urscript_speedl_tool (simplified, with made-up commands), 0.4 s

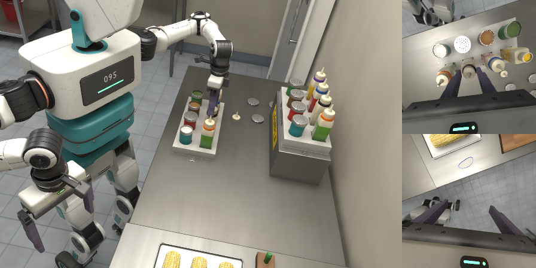R -247 723 451, 0 100 0, -60 0 -80, 128. L 132 785 1050, 0 100 0, 28 0 96, 47. Base. Camera 1780, 7 66 75, 99 -11 0

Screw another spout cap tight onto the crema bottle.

right: speedl(in_tool([0.000, 0.000, 0.000, 0.00, 0.00, 0.00]), a=5)
right: rq_move(0)
left: speedl(in_tool([0.000, 0.001, 0.000, 0.00, 0.00, -0.05]), a=5)
left: rq_move(255)
set_base([0.000, 0.000, 0.000])
